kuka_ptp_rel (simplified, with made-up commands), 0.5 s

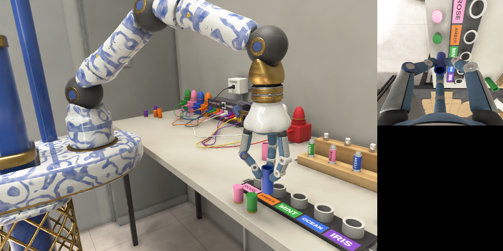R joints 51 48 -23 70 17 65 -44, 313 -518 110, -1 -1 -100, 87 -50 0, 19, tips 0 -16 147, 15 9 147, -16 9 148. Torso joints 554. Base. Camera -74 -894 360, 47 84 -26, 86 -50 -7

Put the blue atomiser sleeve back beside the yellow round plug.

PTP_REL {A1 -13.26, A2 -9.47, A3 -0.13, A4 12.32, A5 -2.21, A6 -2.91, A7 10.90}
GRIP(3.6)
